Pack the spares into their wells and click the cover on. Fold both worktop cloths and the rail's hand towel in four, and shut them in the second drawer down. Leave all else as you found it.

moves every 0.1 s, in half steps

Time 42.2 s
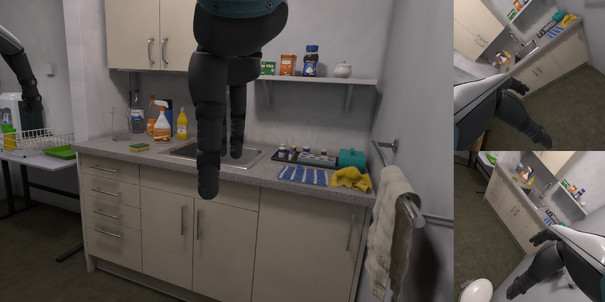C515 R496522313500600500510500599096t515488623i521606624m504606625e532418262 L422516342500600500490500401096t515512623i521394624m504394625e348483314

hold
B502500500
B508500500
B517501500
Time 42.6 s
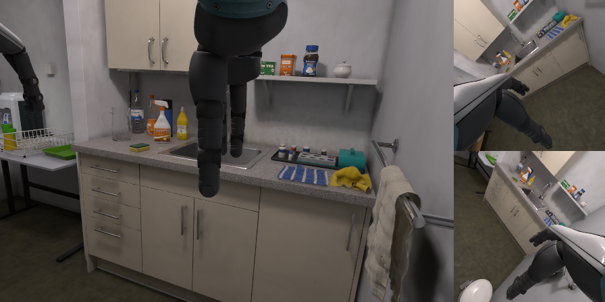C515 R496522314500600500510500599096t515488623i521606624m504606625e532418263 L422516343500600500490500401096t515512623i521394624m504394625e348483315

B526501500
B534501501
B541501501
B547501500
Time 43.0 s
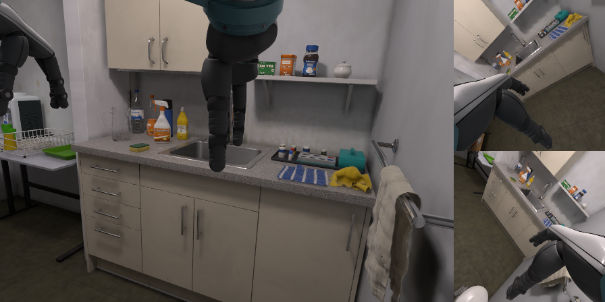C515 R497522331500600500510500599096t515488623i521606624m504606625e533418277 L423516360500600500490500401096t515512623i521394624m504394625e349483329

B553502500
B558502501
B562502501
B565502501
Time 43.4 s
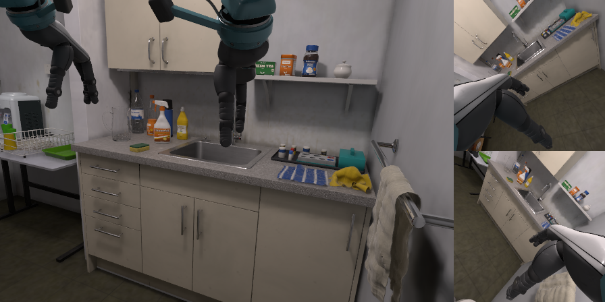C515 R499522358500600500510500600096t515488623i521606624m504606625e535418303 L425516387500600500490500401096t515512623i521394624m504394625e350483355

B567502500
B568502500
B568502501
B567502501
